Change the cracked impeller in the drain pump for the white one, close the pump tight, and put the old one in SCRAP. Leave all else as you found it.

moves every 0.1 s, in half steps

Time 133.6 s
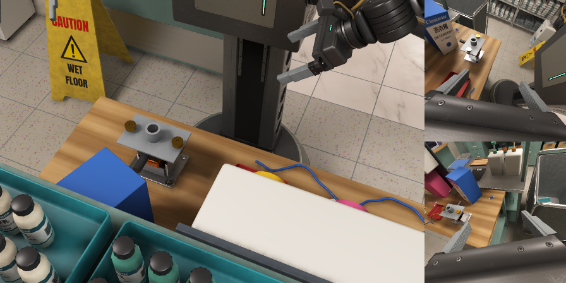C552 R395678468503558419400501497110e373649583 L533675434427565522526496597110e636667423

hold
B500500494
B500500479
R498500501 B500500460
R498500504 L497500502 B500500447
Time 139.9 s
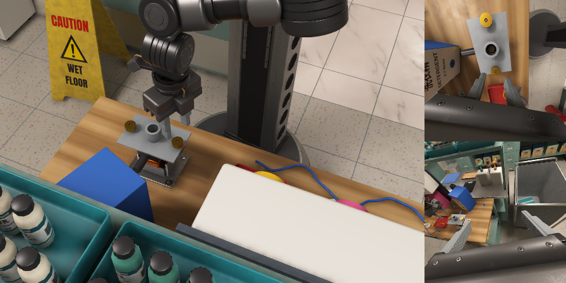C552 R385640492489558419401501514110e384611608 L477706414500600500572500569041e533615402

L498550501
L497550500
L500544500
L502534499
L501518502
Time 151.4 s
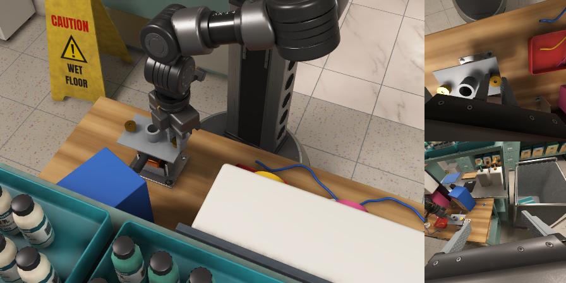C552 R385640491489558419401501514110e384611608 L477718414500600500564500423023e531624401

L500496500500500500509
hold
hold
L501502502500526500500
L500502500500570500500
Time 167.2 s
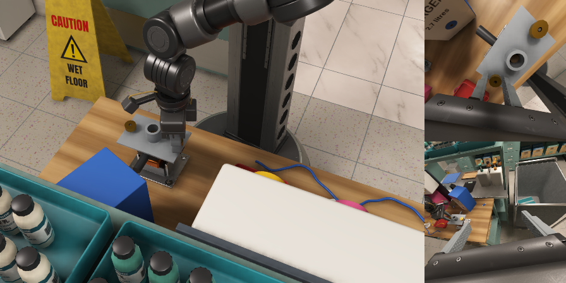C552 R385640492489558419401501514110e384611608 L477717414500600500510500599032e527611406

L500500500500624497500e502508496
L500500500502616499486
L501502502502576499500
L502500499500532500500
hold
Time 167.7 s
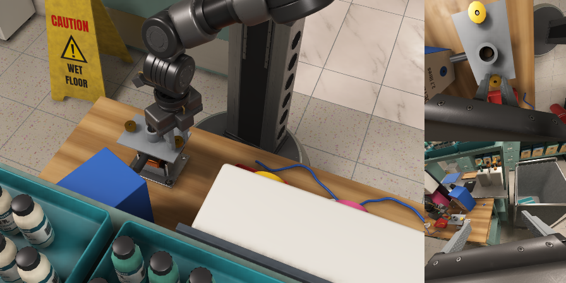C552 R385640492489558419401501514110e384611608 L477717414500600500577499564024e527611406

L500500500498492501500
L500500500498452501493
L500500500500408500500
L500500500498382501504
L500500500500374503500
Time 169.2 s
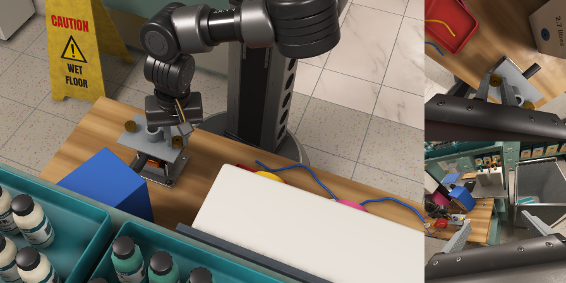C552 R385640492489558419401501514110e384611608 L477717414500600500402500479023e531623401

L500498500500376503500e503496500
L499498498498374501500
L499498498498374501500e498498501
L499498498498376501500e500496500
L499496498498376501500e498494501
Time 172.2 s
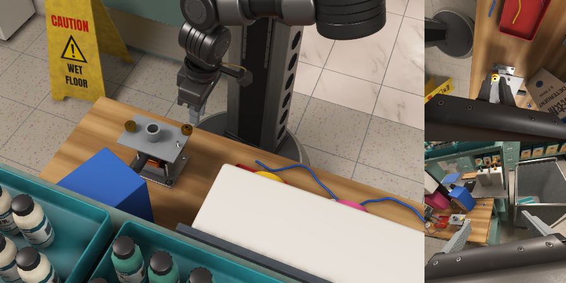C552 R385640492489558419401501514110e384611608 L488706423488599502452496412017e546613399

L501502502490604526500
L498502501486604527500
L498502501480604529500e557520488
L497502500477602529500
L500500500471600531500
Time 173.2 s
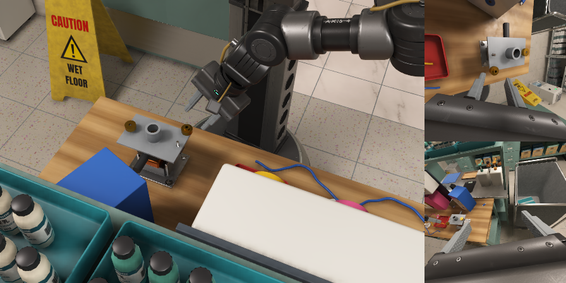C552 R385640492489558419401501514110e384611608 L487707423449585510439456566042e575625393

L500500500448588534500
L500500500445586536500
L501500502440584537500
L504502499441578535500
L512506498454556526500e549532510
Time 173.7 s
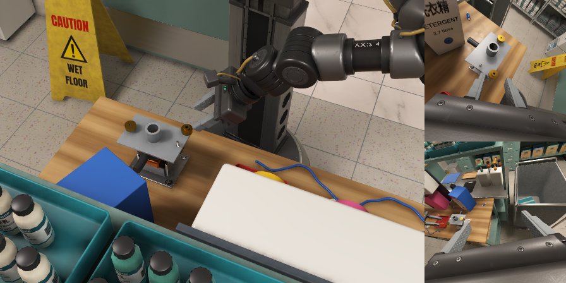C552 R385640492489558419401501514110e384611608 L488707423433573513510491599042e589635395

L516510498472532517500e537520508
L513508500488514507500e522512505
Le510506503
hold
hold
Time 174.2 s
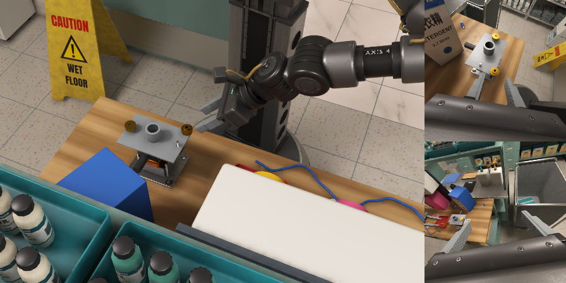C552 R385640492489558419401501514110e383611608 L490708422431571513519500598042e595638396

hold
hold
L488512502
L477524503
L461534506
L455534505
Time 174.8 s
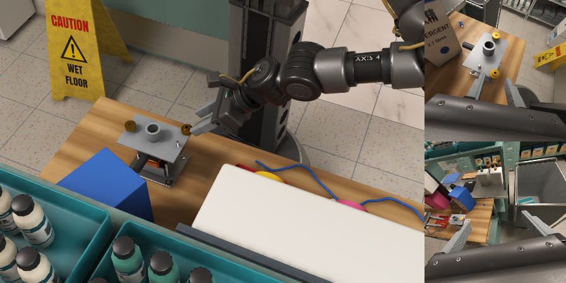C552 R385640492489558419401501514110e383611608 L486712423431571513519500598042e590641395

L467530506
L484522502
L498512501
hold
hold
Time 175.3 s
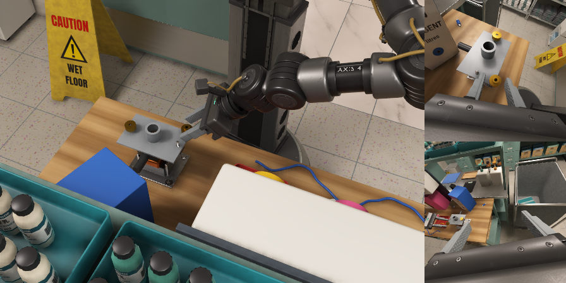C552 R385640492489558419401501514110e383611608 L481717424431571513519500598042e584645394

L500500500500500500470
hold
hold
hold
hold
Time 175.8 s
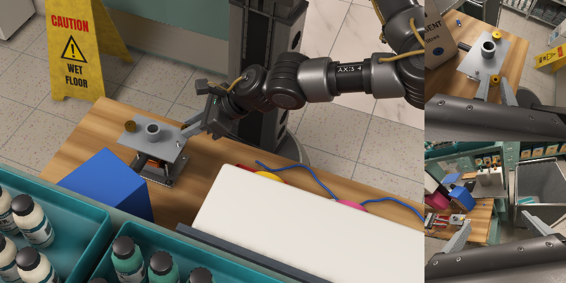C552 R385640492489558419401501514110e383611608 L481717424431571513519500598023e584645394

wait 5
L500502500
hold
hold
L502484499
L506470501504498499500e503470500
L522476503518488493500
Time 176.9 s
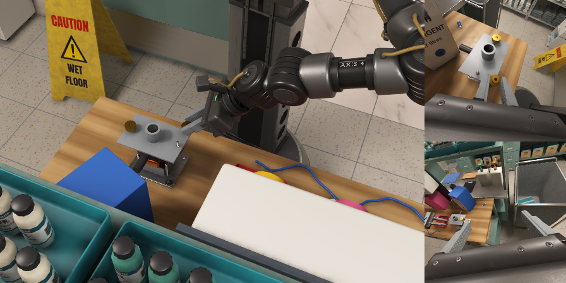C552 R385640491489558419401501514110e383611608 L482714424431571514518498598023e585642394

L541498506537474486500
L551516506558458474500
L551528506575446463500
L545534505582438455500
L538534506579436452500e496502498
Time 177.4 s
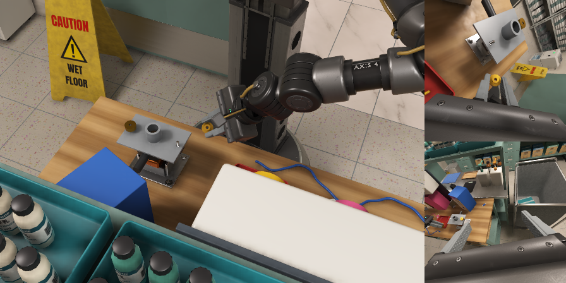C552 R385640491489558419401501514110e384611608 L494719425443576530471447580023e590641395

L533532507573434447500
L531534506572434443500
L528534506567434439500
L525538506563432435500
L522542505558432428500e458518495
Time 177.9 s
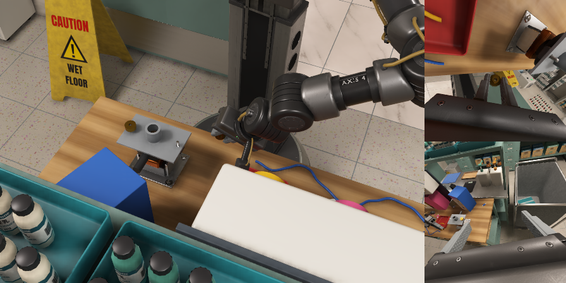C552 R385640492489558419401501514110e384611608 L501728427461578548414450510023e586644394

L519548505552434428500e453520496
L517556505545438431500
L515562506537446437500
L510554503523468461500
L504542502
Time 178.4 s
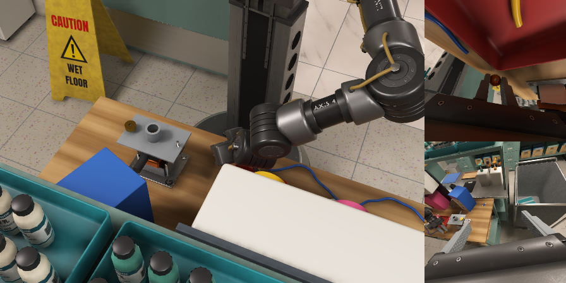C552 R385640491489558419401501514110e384611608 L504741428476576560407500463023e574652393

L502524499500498497500
L500508500
hold
hold
hold
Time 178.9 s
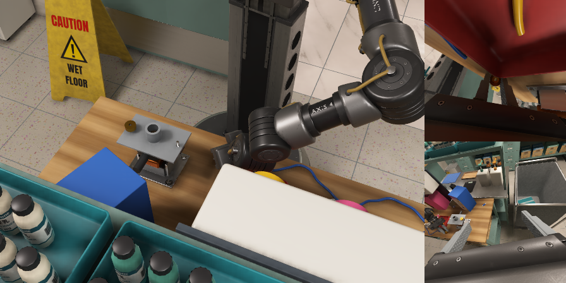C552 R385640492489558419401501514110e384611608 L504743428476576560407500463023e573654393

L500500500500500500500
hold
hold
hold
L500500500500500500519
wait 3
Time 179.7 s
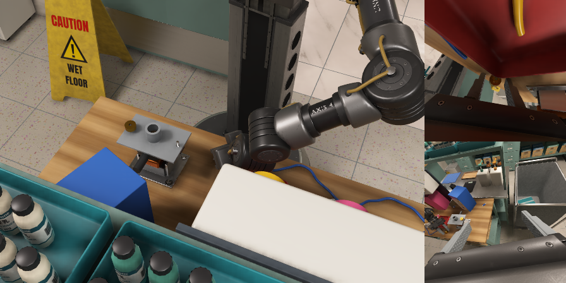C552 R385640492489558419401501514110e384611608 L504743428476576560407501462042e573654393

hold
hold
L500482500498500501500
L500466503494500499500
L498456507474500490500
L496462511450500479500
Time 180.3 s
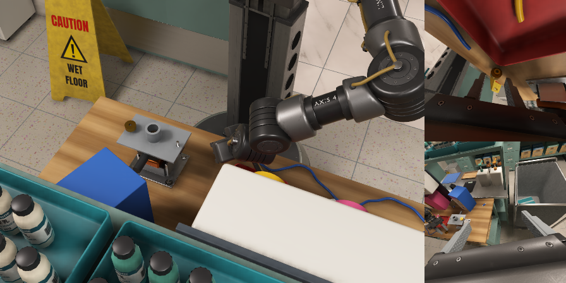C552 R385640491489558419401501514110e384611608 L504738428478581555407500462042e574650393

L494470512428502471500
Re500500500 L495478509417502466500e345422508
L495482507414502466500
L495482504415500468500
L496484508422500470500
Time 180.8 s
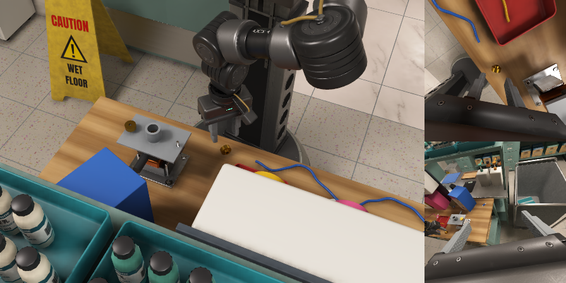C552 R385640492489558419401501514110e384611608 L503732431504600492407500462042e536633398

L494486512429500472500e272484634
L492492516440500476500e304486646
L494506515463500486500e372492615
L497518512e437500565
L501518504e479502525
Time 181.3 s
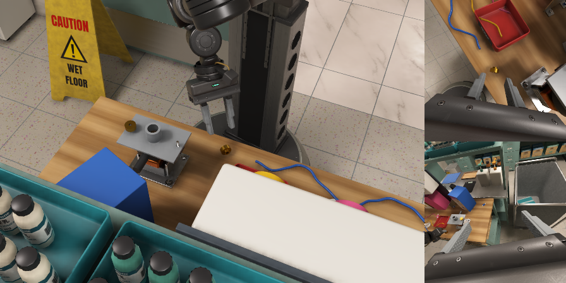C552 R384640492489558419401501514110e384611608 L501732434518587453407499463042e497630425

hold
hold
hold
hold
hold
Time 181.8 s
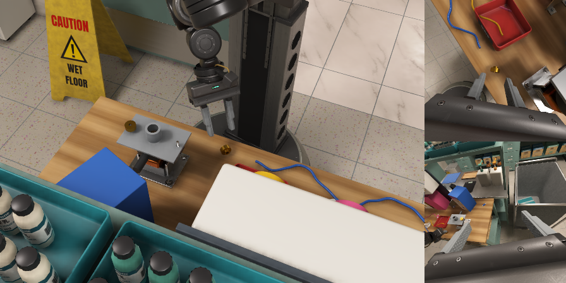C552 R385640492489558419401501514110e384611608 L501733434518587454407500463042e496630426

L504516492e498504501
L509530483500498500500e497508502
L513542474499496498500e501516494
L513542472500496500500
L511536478500496500500
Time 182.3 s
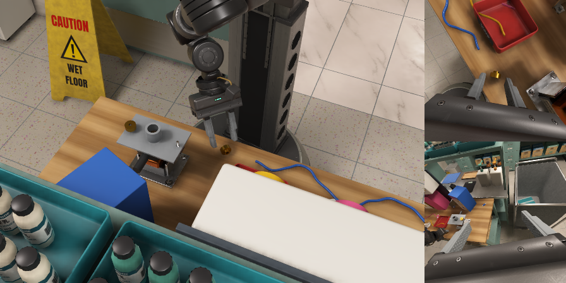C552 R385640492489558419401501514110e384611608 L503740430520587454408500461042e497633425

L507528489
L500514497
hold
hold
L500500500500500500471
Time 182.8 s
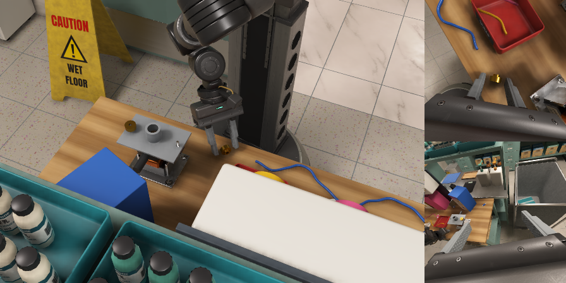C552 R385640492489558419401501514110e384611608 L504744429520587454408500460042e498637424

hold
hold
hold
hold
hold
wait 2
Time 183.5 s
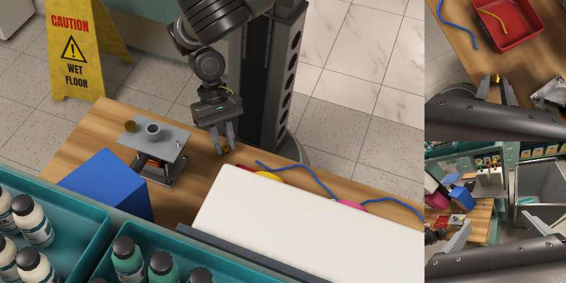C552 R385640492489558419401501514110e384611608 L504744428520587454408500460023e498637424

L500484500
L500468500501498504500
L496466501510490525500
L491476502521478549500
L487486503535468567500
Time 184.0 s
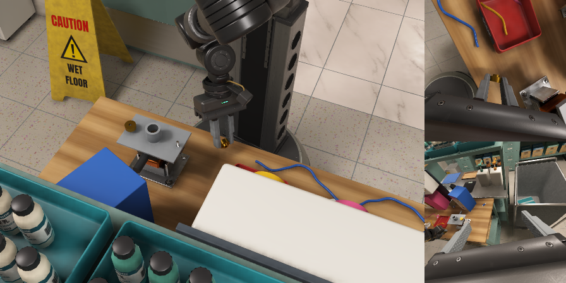C552 R384640492489558419401501514110e383611608 L502738429505593463414485451023e506630416

L486494501543464573500e693496377
L483498501549460571500e731526385
L483500504552462566500e752558409
L481500505559462561500
L483500504567462559500
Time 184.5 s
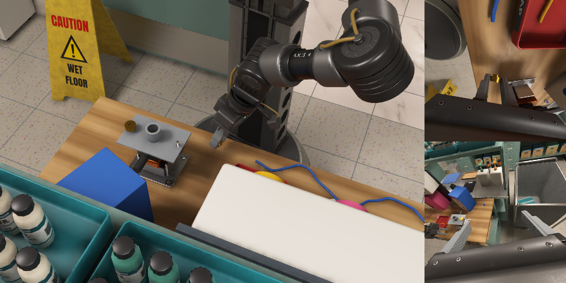C552 R385640492489558419401501514110e384611608 L498738430458591499450476417023e559638392

L484504500569466555500
L488512497563474547500e649584530
L492520499546482532500
L494528499524492517500
L496524501
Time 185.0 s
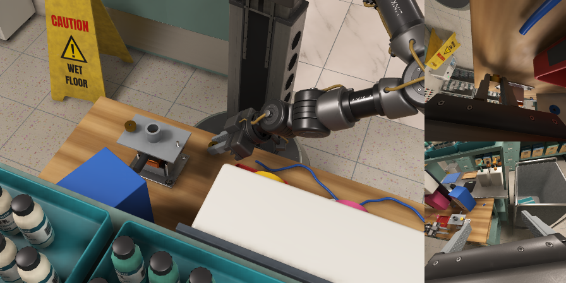C552 R385640492489558419401501514110e384611608 L496742429433571522469500405023e592656397

L498514501
hold
hold
hold
hold
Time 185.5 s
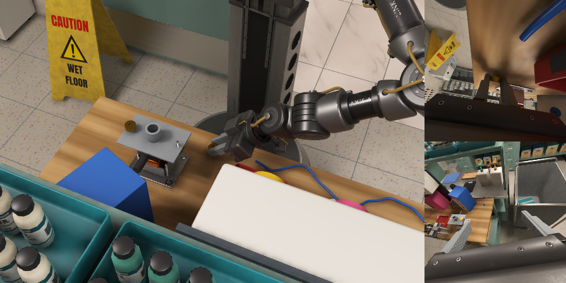C552 R385640492489558419401501514110e384611608 L496743430433571522469500405023e592658397

L500500500500500500519
hold
hold
hold
hold
hold
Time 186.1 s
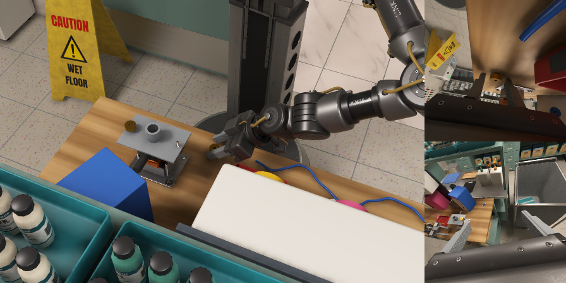C552 R385640492489558419401501514110e384611608 L496743430433571522469500405042e592658397

L500478500
L500452500496504501500
L499424498477524500500
L500410500454548501500e483414485
L496410498437568501500e465398482
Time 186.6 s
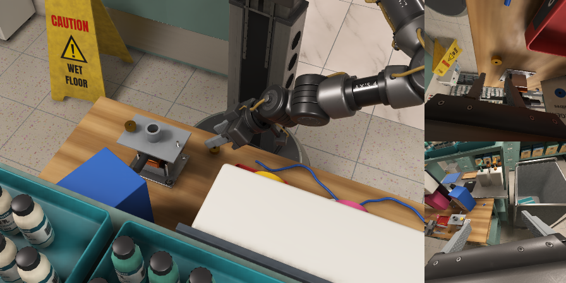C552 R385640491489558419401501514110e384611608 L496730429436574521455486412042e592647395

L492418499430578499497e446400487
L486430498431586496500e436406490
L482436497432588495500e425408496
L476444496437592494500e419408501
L471450495441592496500e415414509
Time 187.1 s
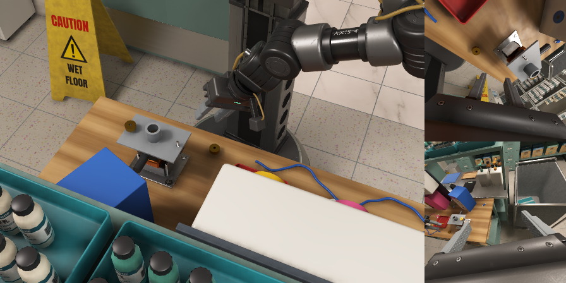C552 R385640492489558419401501514110e384611608 L492712429451586516413454483039e576624394

L465458495447594494500
L461464496448596493500
L456470496451598490500
L453476496456600489500e401440533
L448484496460602488500e397448538
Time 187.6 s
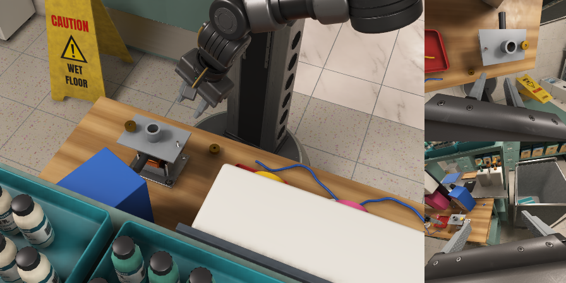C552 R385640491489558419401501514110e384611608 L482703428469594511435470570039e553607399

L445490495464602487500e398458543
L442494495469604487500e398466545
L441498496472604487500e397472554
L437500494475606484500
L432504495479604483500
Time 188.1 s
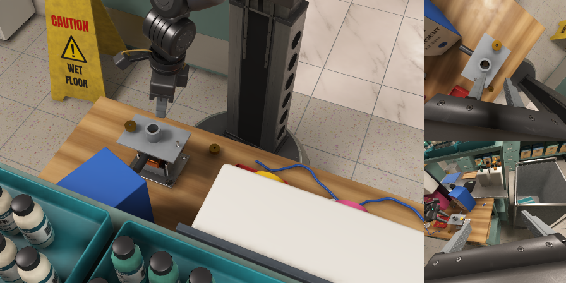C552 R385640492489558419401501514110e384611608 L468702427487599505515497599039e528599411

L424506494483602482500
L422512495489592483500e399518565
L438520496494562489500e425532544
L459528497496530495500e454540519
L483522498499510498500
